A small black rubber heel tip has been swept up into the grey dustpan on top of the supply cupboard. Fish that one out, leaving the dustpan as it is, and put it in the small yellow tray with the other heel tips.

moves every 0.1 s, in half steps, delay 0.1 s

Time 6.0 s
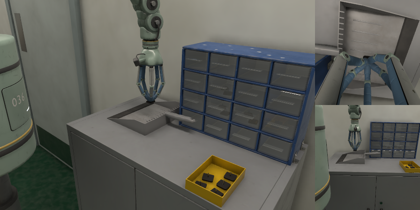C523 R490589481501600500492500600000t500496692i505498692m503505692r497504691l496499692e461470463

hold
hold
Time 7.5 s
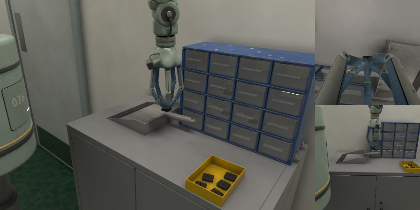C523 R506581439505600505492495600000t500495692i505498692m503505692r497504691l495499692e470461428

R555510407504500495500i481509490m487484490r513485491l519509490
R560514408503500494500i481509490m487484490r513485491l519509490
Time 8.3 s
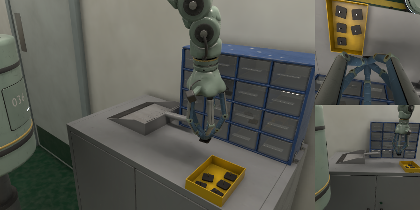C523 R531588402510599510492490599000t500495692i505498692m503505692r497504691l495499692e481481402

R529524463501500495500i481509490m487484491r513485492l519509490
R519516477t500512495i481509490m487484490r513486491l519509490
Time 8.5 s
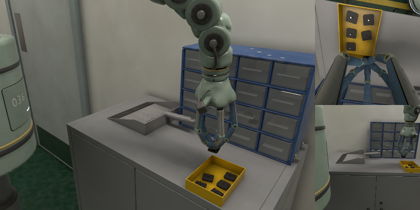C523 R535590397511599511491490599000t500495691i505498692m503505692r497504691l495499692e483489398

Ri481509490m486484490r513486491l519510490
Ri481509490m486484490r513485491l519510490
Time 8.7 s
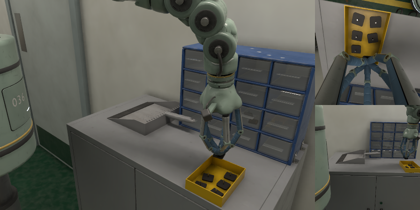C523 R539592393512599512491489599000t500495691i505498692m503505692r497504691l495499692e483493396

R500500500i481509490m486484490r513485491l519510490
Ri481510490m486484490r513486491l519510490
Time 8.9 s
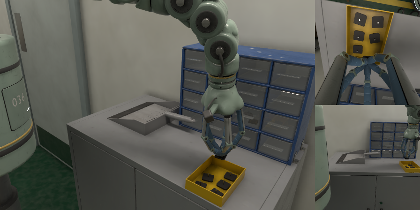C523 R539593393513599512491490599000t500495692i505498692m503505692r497504691l495499692e483494396

R499504498i481510490m486484490r513486491l519510490
R496514498i481510490m486484490r513486491l519510490
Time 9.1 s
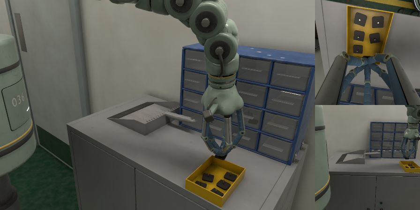C523 R539593393513598512491490599000t500495692i505498692m503505692r497504691l495499692e483494396

R493524495498500501500i481510490m486484490r513486491l519510490
R493536495498500504500i481510490m486484490r513486491l519510490
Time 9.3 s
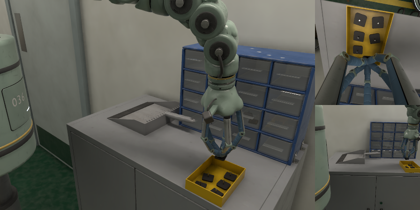C523 R539594392513598512491490599000t500495692i505498692m503505692r497504691l495499692e483494395

R496542498498500504500i481510490m486484490r513486491l518510490
R500540500t500511495i481510490m486484490r513486491l518510490e503532494
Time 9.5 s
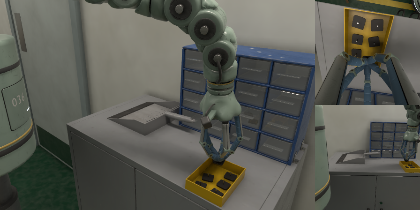C523 R538598392511599511491490599000t500495692i505498692m503505692r497504691l496499692e483498395

R500534500498500501500i481510490m486484490r513486491l518510490e502522492
R500522500i481510490m486484490r513486491l518510490e501508493
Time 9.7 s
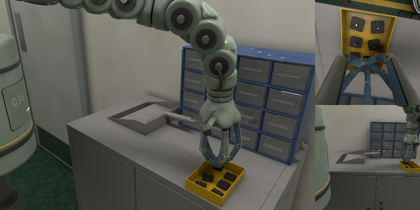C523 R538602392511599510491491599000t500495692i505498692m503505692r497504691l495499692e483502395

R501512502i481510490m486484490r513486491l518510490e502506492
Ri481510490m486484490r513486491l518510490
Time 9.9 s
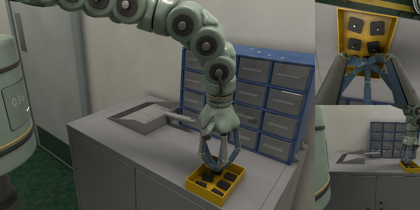C523 R538605392510599509491492599000t500495692i505498692m503505692r497504691l496499692e484504394

R501500497i481510490m486484490r513486491l518510490
Ri481510490m486484490r513486491l518510490
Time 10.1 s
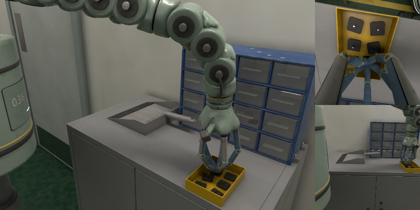C523 R538605392510599509491492599000t500495692i505498692m503505692r497504691l496499692e484504394

R500500500i481510490m486484490r513486491l518510490
Rt500508497i486508493m489488493r510489494l514508493
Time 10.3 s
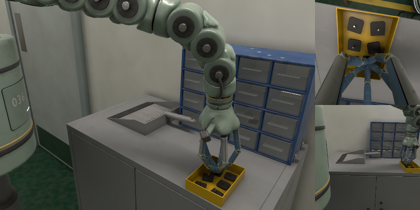C523 R538605391510599509491491599000t500495692i505498692m503505692r497504691l495499692e484504393

Rt500503499i495503498m496496498r503496498l505503498
R500498500t500499500i501500500m500501500r500501500l499500500
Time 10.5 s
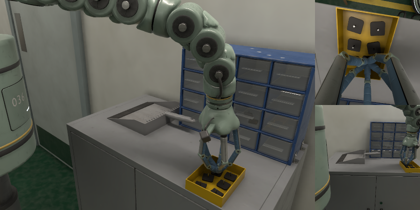C523 R538605392510599509491491599000t500495692i505498692m503505692r497504691l495498692e484504394

R500494500m501501500r499501500l499500500
R500490500t500499500i502499500m501502500r499501500l499500500
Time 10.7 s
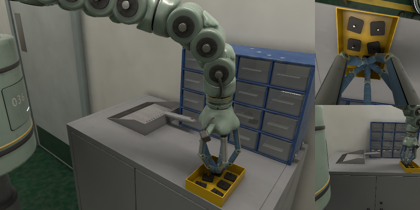C523 R538605392510599509491491599000t500494692i506498692m504505692r497505692l495498693e484504394

R500480500t500498500m501502500r499502500l498499500
R500470500t500495499i505498499m503504499r497504499l494498499
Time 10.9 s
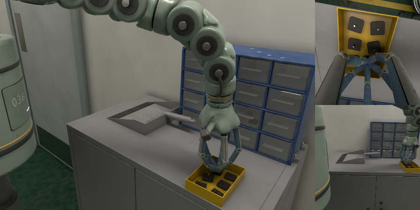C523 R538605392511599509491491599002t500493692i507498692m505506692r496506692l493498693e484503394

R498458501t500495499
R498454501r498503500
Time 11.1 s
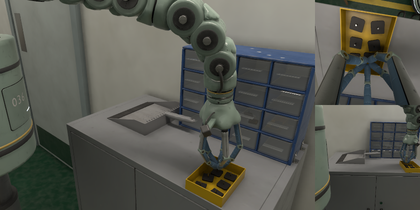C523 R538602391511599509491492599005t500492692i508497692m505507692r495507692l492498693e484499394

R500460500
R499476498
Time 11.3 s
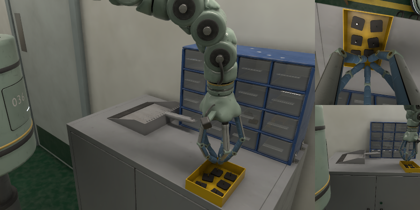C523 R538596392511599509491491599012t500488691i512496691m507510691r493510691l488496692e484494394

R500488500
hold
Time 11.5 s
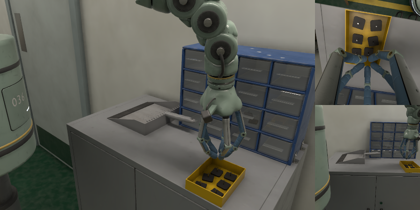C523 R538593391511599509491492599013t500487691i512496692m508510691r493510691l487496692e484491393

hold
Rl501500500
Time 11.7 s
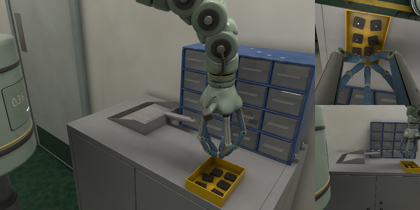C523 R538593392511599509491492599013t500487691i512496692m508510691r493510691l487496692e484491394

R500496500t500497500i503499500m502502500r498503500l498499500
R500484500t500491500i508497500m505507500r495507500l492497500
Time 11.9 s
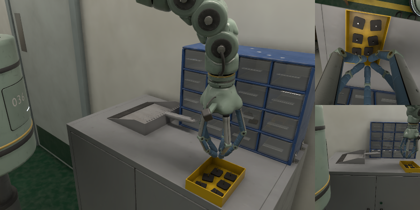C523 R538593392510599509491491599013t500487691i512496692m508510691r493510691l487496692e484491394

R493470499t500486500i513496500m508511500r492511500l487496500
R473450501t500484500i516495500m510513500r490513500l484495500
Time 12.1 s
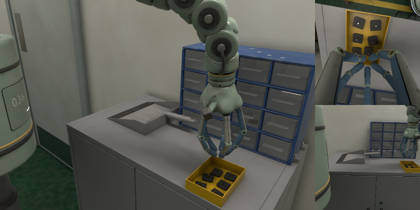C523 R538591392511599509491491599020t500483691i515495691m510513691r490513691l485495692e484490394

R452438504t500484500i516495500m510514500r490514500l484495500
R439438507t500484500i516495500m510514500r490514500l483495500
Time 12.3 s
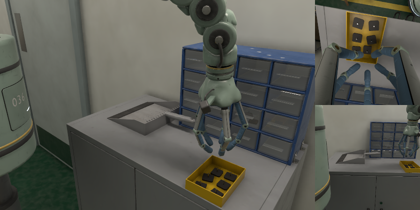C523 R535587392511599509491491599041t500472691i525492692m516521691r484521691l475492692e482482393

R434452510t500484500i516495500m510514500r490514500l484495500
R447468507t500487500i513496500m508511500r492511500l487496500
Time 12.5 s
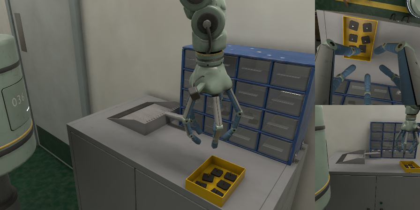C523 R531581392511599509491491599058t500464691i533489692m520528691r479528691l467489692e478471393

R465480504
hold
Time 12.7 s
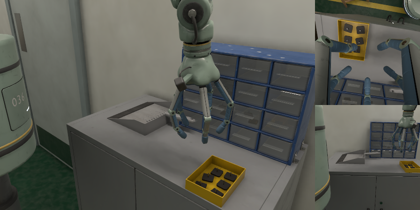C523 R522576393512599509491492599084t500452691i545485692m528539691r472539692l455485692e474464392

R497498499
hold
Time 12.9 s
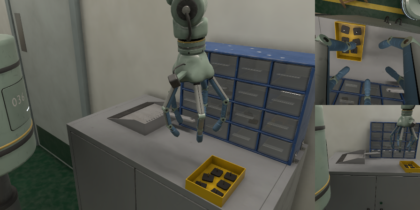C523 R520575393511599509491491599089t500449691i548484692m530541691r470541691l452484692e473462392

hold
hold
